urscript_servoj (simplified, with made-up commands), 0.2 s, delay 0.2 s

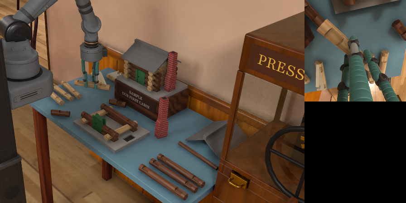R joints -64 76 43 118 -3 22 39, 455 80 121, 1 1 -100, -86 -52 -2, 39. Torso joints 862. Base. Camera -585 -1221 997, 65 57 -50, 69 -73 7
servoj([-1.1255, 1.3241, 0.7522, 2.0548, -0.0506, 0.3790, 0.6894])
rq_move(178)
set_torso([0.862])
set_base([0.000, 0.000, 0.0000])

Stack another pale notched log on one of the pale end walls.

servoj([-0.9614, 1.5005, 0.6819, 2.1670, -0.0841, 0.3453, -0.0086])
rq_move(197)
set_torso([0.863])
set_base([0.000, 0.000, -0.0002])
